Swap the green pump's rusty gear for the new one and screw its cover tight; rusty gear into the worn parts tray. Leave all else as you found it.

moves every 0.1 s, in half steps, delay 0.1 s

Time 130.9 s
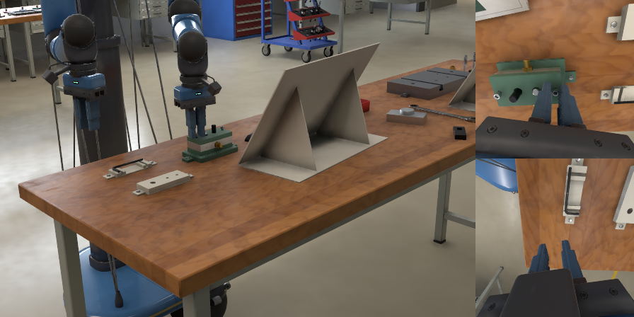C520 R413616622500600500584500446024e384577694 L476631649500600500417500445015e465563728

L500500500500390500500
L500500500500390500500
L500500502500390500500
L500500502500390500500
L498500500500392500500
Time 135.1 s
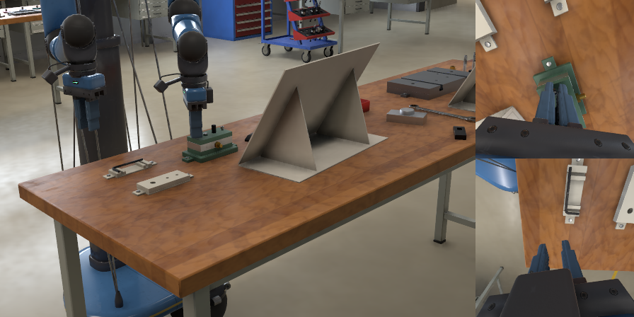C520 R413616622500600500584500446024e383577694 L475631649500600500491500600008e465563728

L502498501498610500500
L502498501500610500500
L502498501500610498500
L502498501500610498500
L502498501500610500500
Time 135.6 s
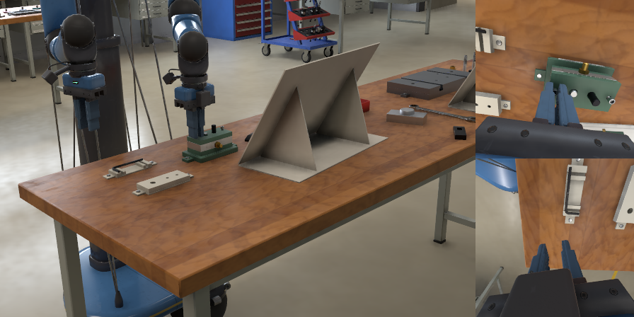C520 R413616622500600500584500446024e383577694 L475631649499600499587501549008e465564728

L502498501500610500500
L502498501500610500500
L502498501500610498500
L502498501500610498500
L502498501500610500500
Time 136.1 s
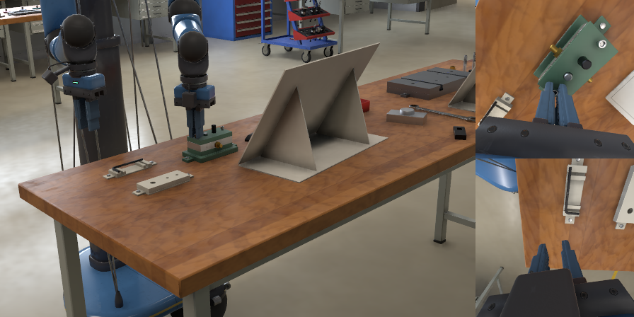C520 R413616622500600500584500446024e383577694 L475632649499600500591501459008e465563728

L502498501500610500500
L502498501500610500500
L502498501500610500500
L502498501498610500500
L502498501498610500500
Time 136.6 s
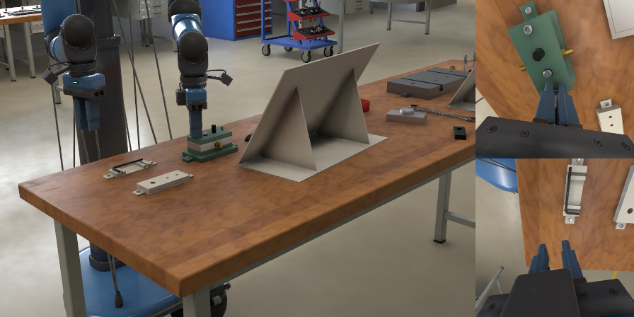C520 R413616622500600500584500446024e383577694 L475632649499600501511501401008e465563728

L502498501500610498500
L502498501500610498500
L502498501500610500500
L502498501500604500510
L502498501500564500506
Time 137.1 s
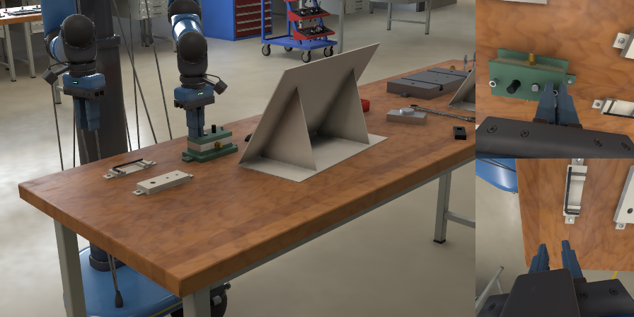C520 R413616622500600500584500446024e383577694 L475632649500600501414500449008e465563728

L502498501500522500500
hold
hold
hold
L498500500500492500500
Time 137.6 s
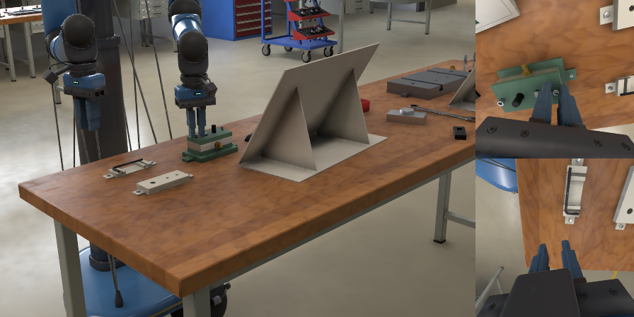C520 R413616622500600500584500446024e384577694 L476631650500600501406500466014e465563728

L498500500500454500500
L500500500500414500500
L500500500500394500500
L500500500500390500500
L500500500500390500500
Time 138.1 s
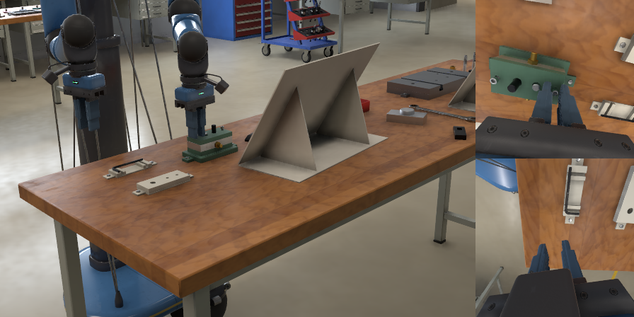C520 R413616622500600500584500446024e383577694 L475632649500600500446500416014e465563728

L500500500500390500500
L500498500502392500500
L500498502502392500500
L500500500500390498500
L498500500500390500500
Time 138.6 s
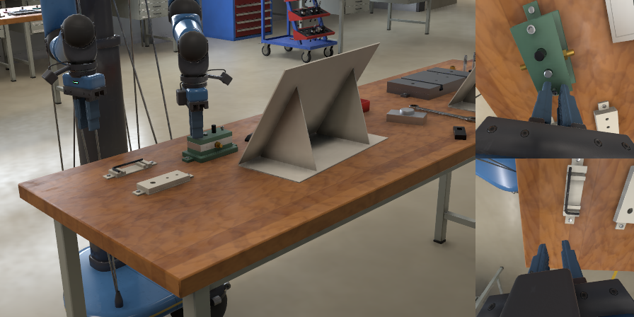C520 R413616622500600500584500446024e383577694 L476631649499600501536501407014e465563728

L498498500500390500500
L500500500500390500500
L500500500500392500500
L500498500500390500500
L500498500500390500500
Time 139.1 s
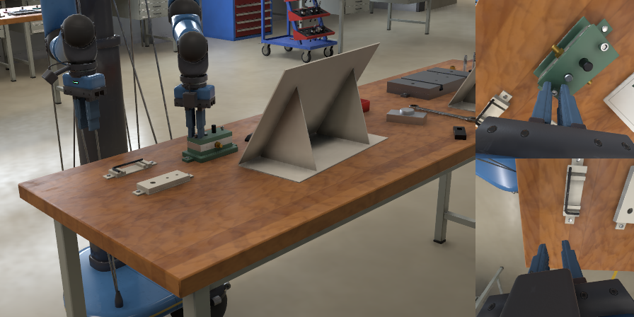C520 R413616622500600500584500446024e383577694 L475632649500600500599500484014e465563728

L500500500500390500500
L500500500500390500500
L500500500500390500500
L500498500500390500500
L500498500500390500500
